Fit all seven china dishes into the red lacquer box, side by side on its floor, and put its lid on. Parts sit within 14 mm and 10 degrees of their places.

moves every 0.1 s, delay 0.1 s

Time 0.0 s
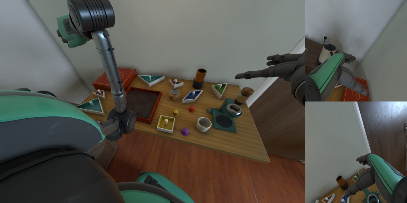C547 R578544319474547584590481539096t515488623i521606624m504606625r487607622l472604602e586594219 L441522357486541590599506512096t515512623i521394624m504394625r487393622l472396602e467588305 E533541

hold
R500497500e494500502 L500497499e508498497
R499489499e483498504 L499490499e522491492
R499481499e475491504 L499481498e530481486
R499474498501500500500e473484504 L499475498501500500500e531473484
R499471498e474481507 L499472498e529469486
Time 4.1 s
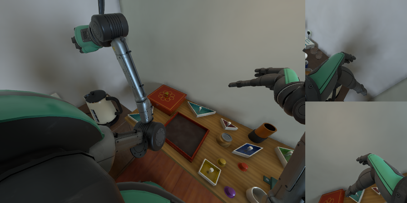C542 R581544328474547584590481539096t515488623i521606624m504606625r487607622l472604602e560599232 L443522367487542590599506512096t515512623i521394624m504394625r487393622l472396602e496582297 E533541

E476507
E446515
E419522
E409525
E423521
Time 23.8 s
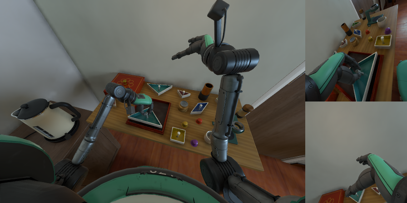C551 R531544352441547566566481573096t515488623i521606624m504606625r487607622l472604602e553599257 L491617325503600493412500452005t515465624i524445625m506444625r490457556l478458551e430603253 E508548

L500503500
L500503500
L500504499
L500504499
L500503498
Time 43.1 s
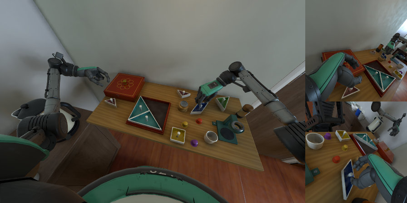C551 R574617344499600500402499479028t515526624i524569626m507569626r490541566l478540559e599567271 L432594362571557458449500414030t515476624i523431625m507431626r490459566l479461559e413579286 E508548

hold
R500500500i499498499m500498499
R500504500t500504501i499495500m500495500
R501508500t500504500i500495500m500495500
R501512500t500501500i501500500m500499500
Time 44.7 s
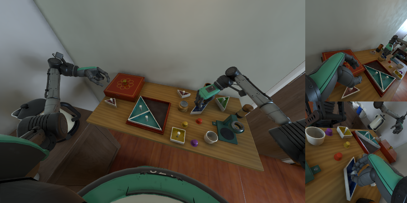C551 R574623345500600500402500479010t515534624i524559625m507559625r490541566l478540559e598569271 L432594362571557458449500414030t515476624i523431625m507431626r490459566l479461559e413579286 E508548

Rt500499500i500497500m500495500
Rt500503499i499499499m500499499
Rt501508497i499498498m499499498r500500499l501500499
Rt501513496i499496498m499497498r500500497l501500497
hold
Rt501510497r500500497
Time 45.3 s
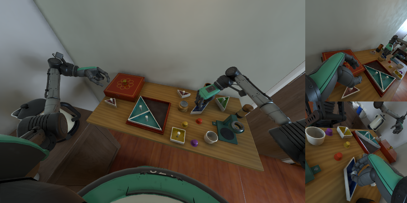C551 R574623345500600500402500479006t515536624i524557625m506557625r490540564l479540557e598569271 L432594362571557458449500414030t515476624i523431625m507431626r490459566l479461559e413579286 E508548

Ri499494498r500500497l500500498
Rm500496498l500500498
Rr500500497l500501498
hold
Rr500501497l500501498
R500498499
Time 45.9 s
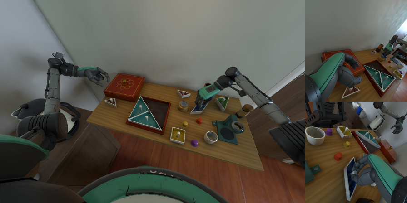C551 R574623345500600500402500479006t515536624i524557625m506557625r490541559l479541554e598569271 L432594362571557458449500414030t515476624i523431625m507431626r490459566l479461559e413579286 E508548

R500496499
R500491500r500501498l500501498
R499485501
R498477501
R495470500500502500500r499502499e508491499
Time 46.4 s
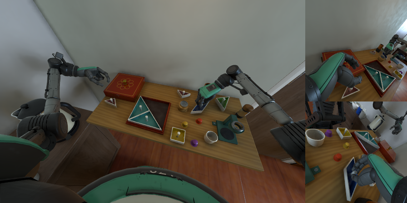C551 R574619345500600500402500479006t515536624i524557625m506557625r490542556l478542551e599567271 L432594362571557458449500414030t515476624i523431625m507431626r490459566l479461559e413579286 E508548

R490467501500504500500
R485468502500506500500
R477474503500510501500
R470480505500513501500
R463489506500516500500
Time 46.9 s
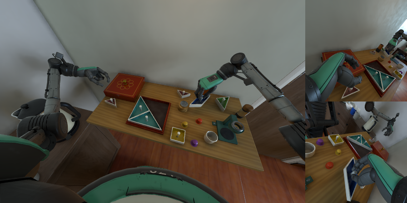C551 R566604346499600501400499491006t515536624i524557625m506557625r490543556l478542551e601566270 L431594362571557458449500414030t515476624i523431625m507431626r490459566l479461559e413579286 E508548

R459495506500518500500
R457498506500518501500
R456499506500519501500
R456500506501519500500
R456500506501519500500e491506504
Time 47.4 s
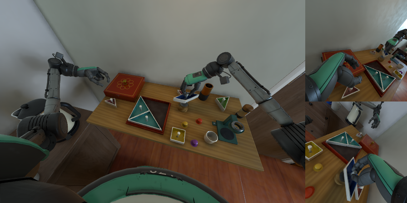C551 R544602349499600500403499523006t515536624i524557625m506557625r490543556l478542551e597570271 L432594362571557458449500414030t515476624i523431625m507431626r490459566l479461559e413579286 E508548

R456500506501519501500e489505506
R456501506500519501500
R456503506500519501500
R456505506501519500500
R456507506501519500500
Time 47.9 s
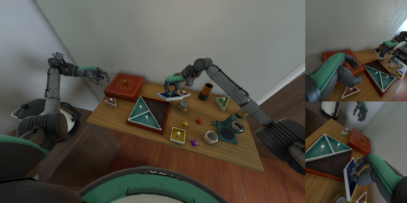C551 R518604353499600501418498558006t515536624i524557625m506557625r490543556l478542551e588574275 L432594362571557458449500414030t515476624i523431625m507431626r490459566l479461559e413579286 E508548

R457509506501518500500
R461512505501517500500
R466513504501515500500
R475511503501511500500
R484509502500507500500
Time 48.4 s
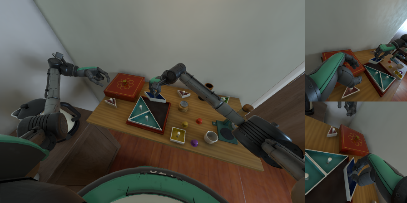C551 R499610356498600502437498578006t515536624i524557625m506557625r490543556l478542551e575577278 L432594362571557458449500414030t515476624i523431625m507431626r490459566l479461559e413579286 E508548

R493506501500504500500
R498503500
hold
hold
Rt500509497
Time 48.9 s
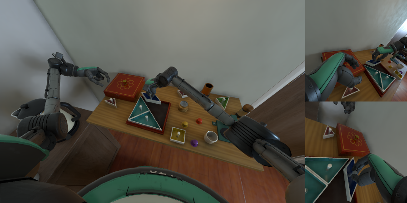C551 R497612356499600502440498580006t515536624i524557625m506557625r490543556l478542551e573578278 L432594362571557458449500414030t515476624i523431625m507431626r490459566l479461559e413579286 E508548

hold
hold
R501500500500500501500
R501501500500501502500
R501503500
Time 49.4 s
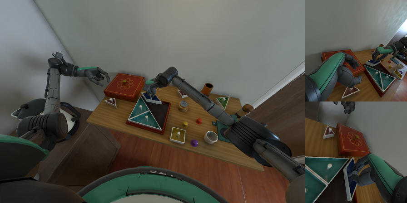C551 R497612356498600502440497580006t515536624i524557625m506557625r490543556l478542551e573579278 L432594362571557458449500414030t515476624i523431625m507431626r490459566l479461559e413579286 E508548

R501504500501501501500
R501505500
R500504499
R499504499
R497503498
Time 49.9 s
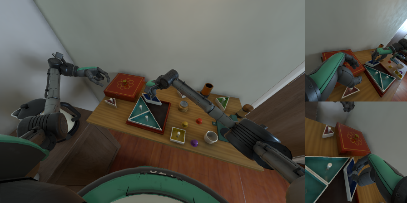C551 R498615356496600502441496581006t515536624i524557625m506557625r490543556l478542551e574580277 L432594362571557458449500414030t515476624i523431625m507431626r490459566l479461559e413579286 E508548

R497503498
R497503498
R498504499
R499504499
R500504500
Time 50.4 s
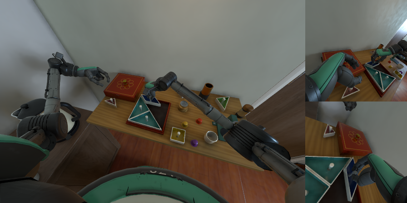C551 R496617356496600502441496581006t515536624i524557625m506557625r490543556l478542551e573581276 L432594362571557458449500414030t515476624i523431625m507431626r490459566l479461559e413579286 E508548

R499504501
R499504502
R499504502
R499504502
R499504501
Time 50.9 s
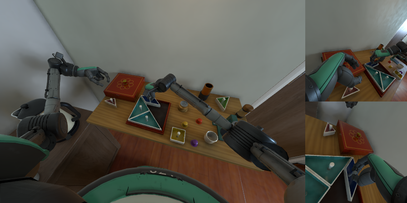C551 R496620357496600502441496581006t515536624i524557625m506557625r490543556l478542551e572581276 L432594362571557458449500414030t515476624i523431625m507431626r490459566l479461559e413579286 E508548

R499504501
R500504500
R500502500
hold
hold
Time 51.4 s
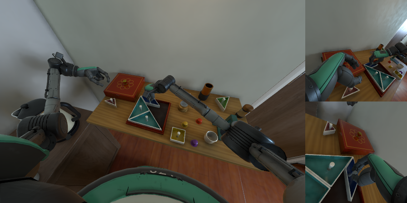C551 R496622357496600503441496581009t515534624i524558625m506558625r490543556l478542551e571581276 L432594362571557458449500414030t515476624i523431625m507431626r490459566l479461559e413579286 E508548

Rt501504499i499497499m500498499
Rt500499500i500499500m500499500
Ri500501500m500501500
Rt500499500i500502500m500502500
Rt500498500i500503500m500503500
Rt500497500i500503500m500503500
Rt500492500i500509500m500509500r500498504l501498502
Rr500499503l500499503
Rr500498507l501498506
R500498500r500500504l500500504
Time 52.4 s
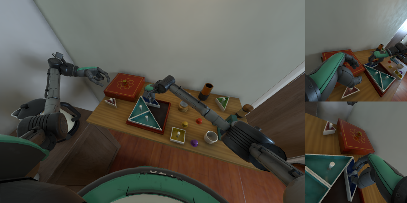C551 R496622357496600502441496581025t515527624i524567625m506567625r490542559l478541553e571582276 L432594362571557458449500414030t515476624i523431625m507431626r490459566l479461559e413579286 E508548

R501495500r500500504l500500502
R502490500500499500500r500500502l500500502
R506486502500498500500r500500502
R513483504500497500500
R524485507499495500500r500499501l501500501
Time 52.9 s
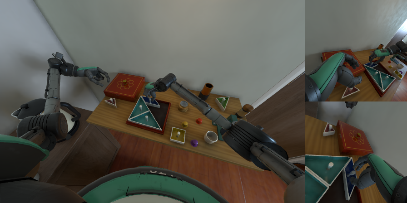C551 R497618358496600503440496580027t515526624i524568625m506568625r490541564l478540558e573580277 L432594362571557458449500414030t515476624i523431625m507431626r490459566l479461559e413579286 E508548

R535491510499492499500r500499501
R543496513499490499500
R548499514500489500500r500499501l500499501
R550500515500489500500
R550500515500489499500r500500501
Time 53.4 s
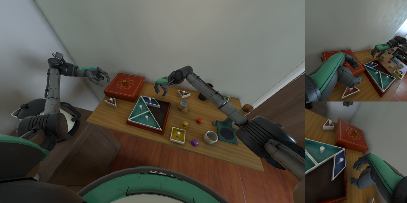C551 R518614364497600502428497569027t515526624i524568625m506568625r490540566l479539559e583575277 L432594362571557458449500414030t515476624i523431625m507431626r490459566l479461559e413579286 E508548

R549501515499489499500
R549501514499489499500
R547501514500489499500
R544502513500490499500
R536504510500492499500
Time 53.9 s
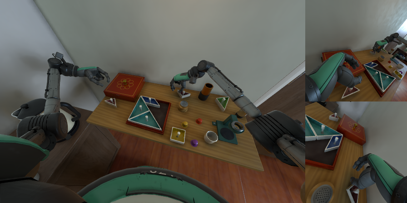C551 R543615371498600500415498553027t515526624i524568625m506568625r490540566l478539560e585568280 L432594362571557458449500414030t515476624i523431625m507431626r490459566l479461559e413579286 E508548

R526504507500494499500
R515503504500496499500
R507502502
R502501501
hold
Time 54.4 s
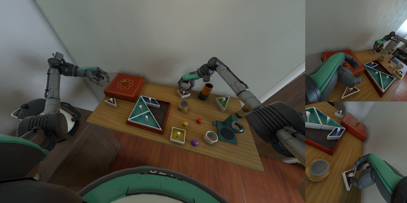C551 R553617374499600500411499547027t515526624i524568625m506568625r490540566l478539560e583565283 L432594362571557458449500414030t515476624i523431625m507431626r490459566l479461559e413579286 E508548

hold
R500500500t500499500
R500504500t500503500i500496500m500496500
R500508500501500500500
R501512499i500496500
R501512499t500499500i499500500m500501500
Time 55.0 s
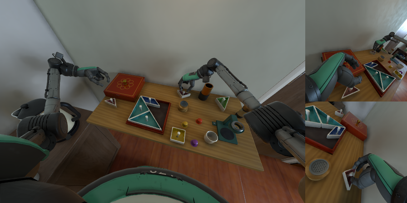C551 R553619374499600501412499547021t515528624i524565625m506564625r490540566l478539560e583566283 L432594362571557458449500414030t515476624i523431625m507431626r490459566l479461559e413579286 E508548

R500510500t501504500i499498500m500498500r500500499l501500499
R500506500t500500501i500499500m500499500r500500499l501500500
R500502500t500501500i500499500m500499500
Rt500505499i500497499m500497499r500500499l500501499
Rt500503500i500498500m500498500r500500501l500500501
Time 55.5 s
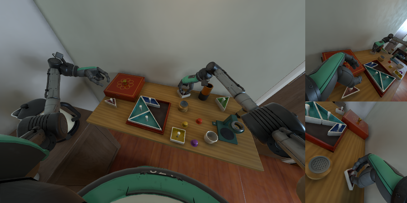C551 R554623374499600501412499547017t515530624i524562625m506563625r490540565l479539559e582567283 L432594362571557458449500414030t515476624i523431625m507431626r490459566l479461559e413579286 E508548

Rt500503500i500496500m500496500r500500501l500500501
Rt500502501m500497501l500500501
Rt500503500i500496500m500496500
Rt500504500i500496500m500496500
Rt500503500i500496500m500495500
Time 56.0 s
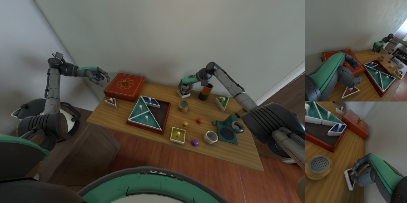C551 R554623374499600501412499547009t515534624i524558625m506558625r490540566l479539560e582567283 L432594362571557458449500414030t515476624i523431625m507431626r490459566l479461559e413579286 E508548

Rt500501500i500499500m501500500
Rt500506498i499499499m500499499r500500499l500500499
Rt501511496i499497498m500497497r500500497l501500497
Rt501512496i499495498m499495497
Rr500500497l501501497
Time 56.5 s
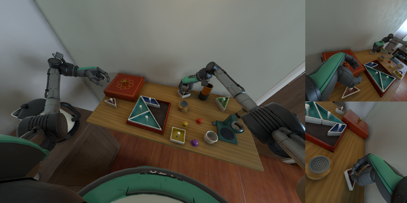C551 R554623374499600501412499547006t515536624i524558625m506557625r490540564l479539558e582567283 L432594362571557458449500414030t515476624i523431625m507431626r490459566l479461559e413579286 E508548

Ri499494498r500500497l501500497
Rm500495498r500500497l500500498
Rr500500497l500500498
hold
Rr500501497l500501498
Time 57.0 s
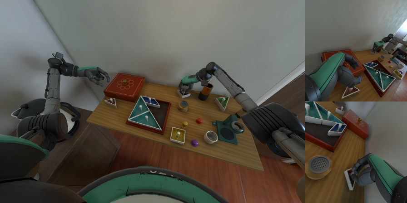C551 R554623374499600501412499547006t515536624i524557625m506557625r490540559l479540554e582567283 L432594362571557458449500414030t515476624i523431625m507431626r490459566l479461559e413579286 E508548

hold
R500497500
R499492499r500501498l500501498
R498487498
R493482496500499500500e510497497
R486479492r499501499
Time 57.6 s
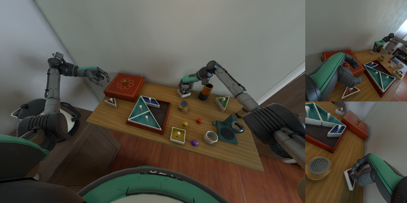C551 R553619374500600501412499547006t515536624i524557625m506557625r490542556l478541551e584566282 L432594362571557458449500414030t515476624i523431625m507431626r490459566l479461559e413579286 E508548

R476480486500498500500
R468484480500497500500
R462487476500497501500
R459487475500497501500
R457488475500496501500
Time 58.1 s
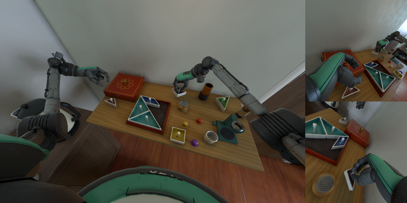C551 R535610363499600502409499542006t515536624i524557625m506557625r490542556l478541551e588570277 L431593362571557458449500414030t515476624i523431625m507431626r490459566l479461559e413579286 E508548

R456489475500496500500
R456489474500497501500
R457490474501497501500
R459493475501496501500
R461497477500497500500
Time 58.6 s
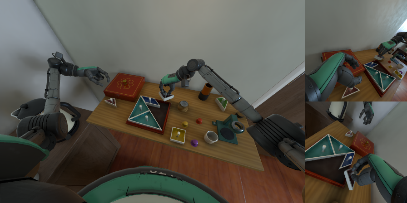C551 R515605351499600503407498537006t515536624i524557625m506557625r490542556l478541551e586573276 L432593362571557458449500414030t515476624i523431625m507431626r490459566l479461559e413579286 E508548

R467505480500497500500
R474512484
R483515489500498501500
R490513493
R496508497
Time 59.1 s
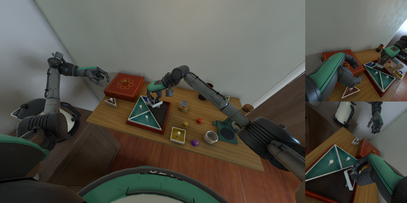C551 R501610343498600503406497533006t515536624i524557625m506557625r490542556l478541551e582577276 L432593362571557458449500414030t515476624i523431625m507431626r490459566l479461559e413579286 E508548

R499504499
hold
hold
hold
hold
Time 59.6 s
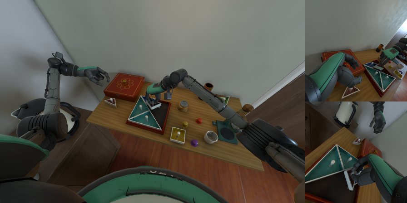C551 R500612342498600503406497533006t515536624i524557625m506557625r490542556l478541551e581578275 L432593362571557458449500414030t515476624i523431625m507431626r490459566l479461559e413579286 E508548

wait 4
R501500500500502499500
R501501500
R500503500499502499500
R500505500
R500505499
R500505500
